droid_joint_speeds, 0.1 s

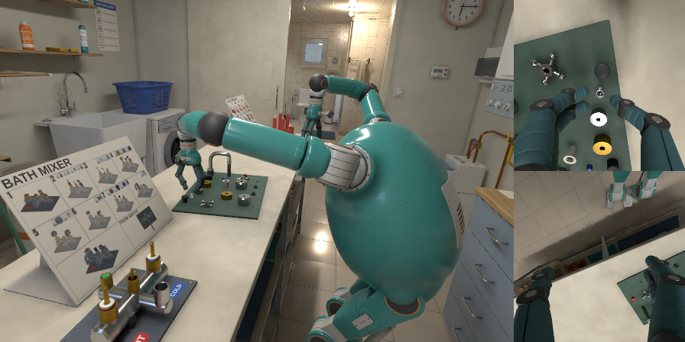R joints 138 93 -81 130 123 -96 -20, 345 -239 201, 0 -1 -100, 4 100 -1, 126, tips 0 -75 146, 12 74 147, -12 74 147. L joints 121 56 -98 69 -69 82 47, 614 215 55, -4 0 -100, 98 20 -4, 30, tips 0 24 146, 12 -23 146, -12 -23 146. Torso joints 402. Base. Camera -169 1000 501, 51 -80 -33, -84 -55 5

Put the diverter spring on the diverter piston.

[0.00, 0.00, 0.00, 0.01, 0.00, 0.00, 0.01, 0.00, 0.000, 0.000, 0.000, 0.000, 0.000, 0.000, 0.000, 0.000, 0.000, -0.12, -0.04, -0.01, 0.02, -0.05, -0.13, 0.03, 0.76, 0.000, 0.000, 0.000, 0.000, 0.000, 0.000, 0.000, 0.000, 0.000, 0.000, 0.000, 0.000, 0.00]
